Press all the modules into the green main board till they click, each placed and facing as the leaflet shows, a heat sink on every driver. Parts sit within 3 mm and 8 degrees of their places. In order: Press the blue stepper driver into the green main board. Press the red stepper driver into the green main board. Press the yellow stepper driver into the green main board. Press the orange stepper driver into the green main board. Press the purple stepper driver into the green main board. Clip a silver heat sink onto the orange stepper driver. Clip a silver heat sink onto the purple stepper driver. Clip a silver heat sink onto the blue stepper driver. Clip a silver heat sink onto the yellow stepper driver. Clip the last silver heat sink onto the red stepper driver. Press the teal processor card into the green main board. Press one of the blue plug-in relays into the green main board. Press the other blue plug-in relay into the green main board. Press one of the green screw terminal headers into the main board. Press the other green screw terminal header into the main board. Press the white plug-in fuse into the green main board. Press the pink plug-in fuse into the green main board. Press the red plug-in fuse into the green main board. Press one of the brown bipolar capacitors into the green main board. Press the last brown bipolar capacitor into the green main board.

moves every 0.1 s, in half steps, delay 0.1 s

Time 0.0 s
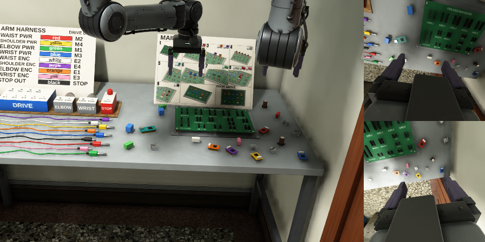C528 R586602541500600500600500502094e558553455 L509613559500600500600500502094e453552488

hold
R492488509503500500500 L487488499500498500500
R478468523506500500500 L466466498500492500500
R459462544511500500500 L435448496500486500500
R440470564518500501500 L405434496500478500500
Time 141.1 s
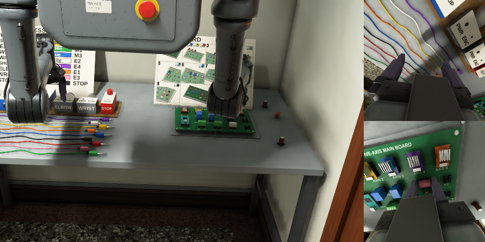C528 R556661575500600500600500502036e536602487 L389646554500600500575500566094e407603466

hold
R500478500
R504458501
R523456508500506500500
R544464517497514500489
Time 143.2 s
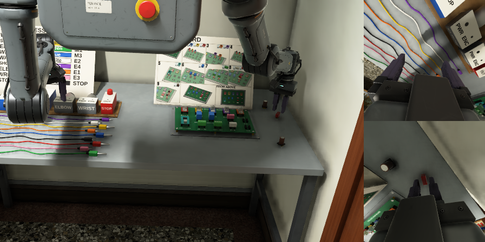C528 R607661595500600500586500449025e563582519 L389646554500600500575500566094e407603466

R499524501500492500500
R500524500
R501516501500498500481
R501510501
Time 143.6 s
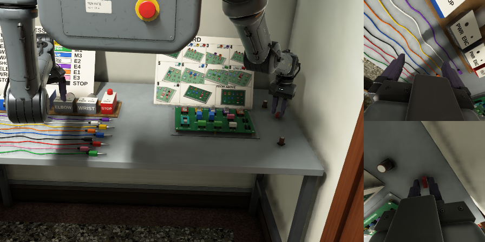C528 R607665595500600500588500452025e564580521 L389646554500600500575500566094e407603466

R500506500
hold
hold
hold
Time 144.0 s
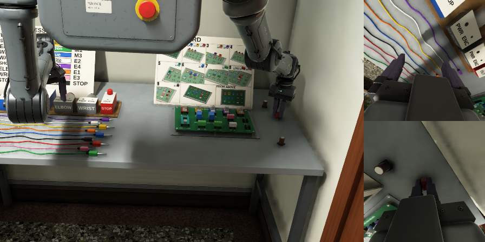C528 R607666595500600500588500452011e565579522 L389646554500600500575500566094e407603466

hold
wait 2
R499490499500502500500
R493476496500504500500
R477460489500514500500
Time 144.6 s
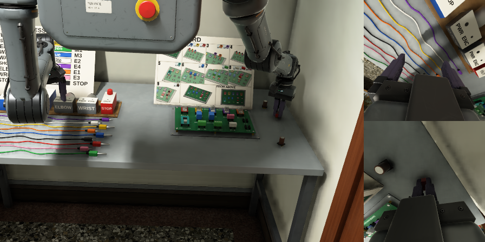C528 R607665595500600500587500451011e564580521 L389646554500600500575500566094e407603466

R458452477500524500500
R435454464499536501500
R417464451499548501500
R405480446499556501500
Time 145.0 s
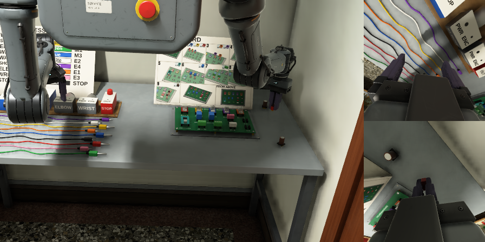C528 R598655590500600500577500437011e555590511 L389646554500600500575500566094e407603466

R401494445499560501500
R398500445499560501500
R400502446499558501500
R405506449499554501500
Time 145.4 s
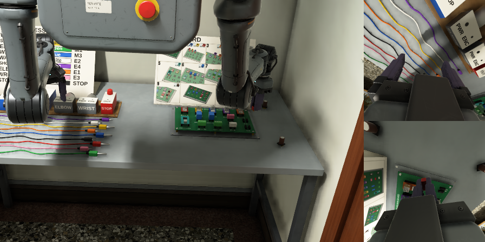C528 R577652578500600500543500410011e542600494 L389646554500600500575500566094e407603466

R417512454499550501500
R435518466500538500500
R457524479500524500500
R480522489499512501500
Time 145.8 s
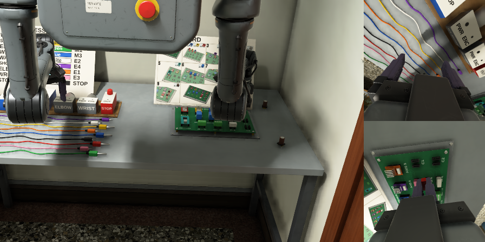C528 R558655568500600500507500400011e538603481 L389646553500600500575500566094e407603466

R494516497
R500508500
hold
hold
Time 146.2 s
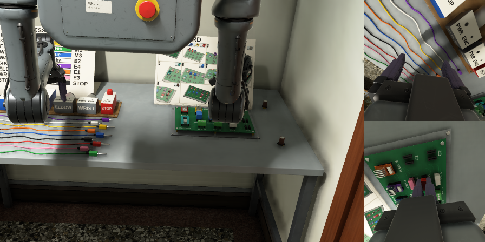C528 R556658567499600500502500400011e536603480 L389646554500600500575500566094e407603466

hold
R500504500
R500508500
R500512500499500499500
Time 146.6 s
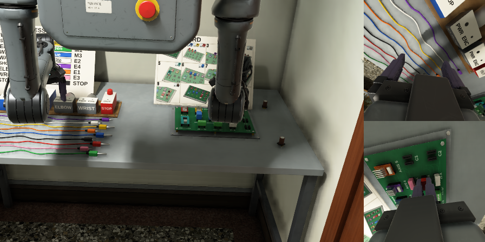C528 R556659567499600500502500400011e536603480 L389646554500600500575500566094e407603466

R500514500
R499518499
R498522496
hold
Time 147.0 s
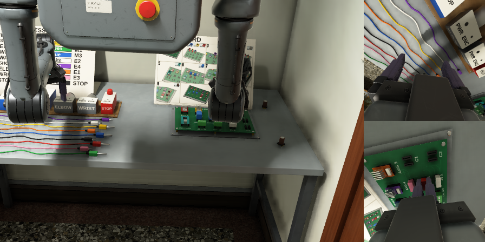C528 R556661567500600499502499400011e536603481 L389646554500600500575500566094e407603466

hold
R499506499500500500500
R500498500
R500496500
hold
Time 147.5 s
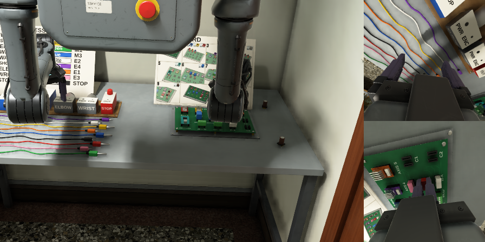C528 R556661567500600499502499400011e536603480 L389646554500600500575500566094e407603466

hold
R500498500500500500510
R500498500500500500509
hold
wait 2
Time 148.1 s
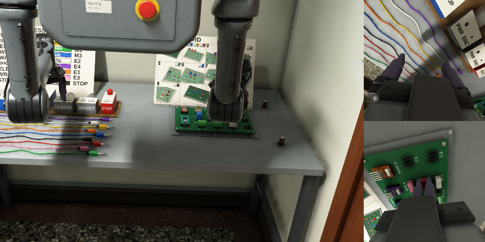C528 R556661567500600500502500400012e535603480 L389646554500600500575500566094e407603466

R500500500
hold
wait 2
R500480500
R503460497500502500500
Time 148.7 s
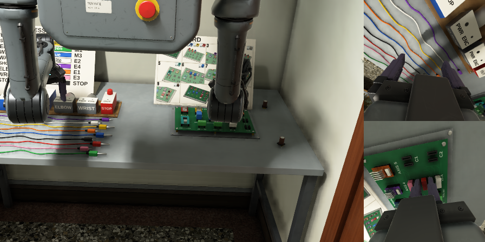C528 R556661567500600499502499400020e536603480 L389646554500600500575500566094e407603466

R519458488500512500500
R539466476500524500511
R565482457500540500500
R588496443500554500500e505500472
